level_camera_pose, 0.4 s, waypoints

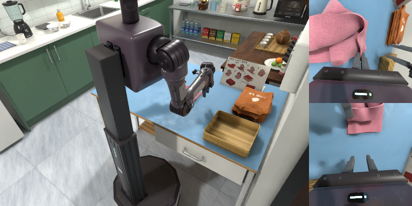R 290 842 1107, 8 99 11, 59 -14 80, 36. L 177 892 1173, 66 70 -26, 58 -70 -42, 3. Base. Camera 1739, -4 63 77, 100 6 0
R573711527508599511559486580036 L544723543566570474558430458003 B500500500

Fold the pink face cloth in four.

R571711527507599510559487580046 L539714546562577485564440453000
